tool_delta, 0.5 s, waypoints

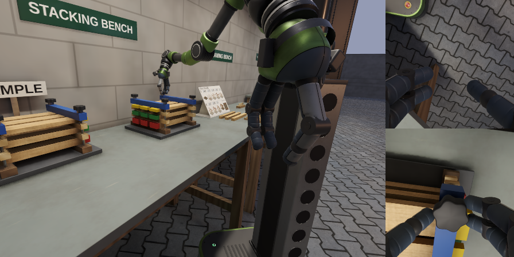R -193 148 1379, 0 100 0, 38 0 92, 33, tips 0 -25 145, 12 24 147, -12 24 147. L 119 94 259, 0 100 0, 26 0 -96, 37, tips 0 28 145, 12 -26 146, -12 -27 147. Base. Camera 354, 1 28 96, 100 -4 0

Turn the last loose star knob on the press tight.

R501501500500500585481t500522492i500484494m500483494 L500500500500500500501t500500500i500501500m500500500 B500500500
